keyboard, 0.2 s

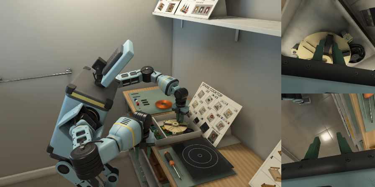R -17 704 807, -1 100 1, 100 1 1, 44. L 243 801 1267, -1 100 1, 73 1 -69, 22. Base. Camera 855, -2 42 91, 100 4 0

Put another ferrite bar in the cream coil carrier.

L> r13 w2 z6
